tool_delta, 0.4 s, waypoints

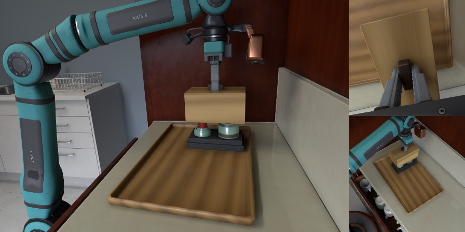R 111 125 660, 0 100 0, 27 0 96, 17. Camera 311, -2 30 95, 100 6 0

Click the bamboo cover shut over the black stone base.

R500500550500500501491
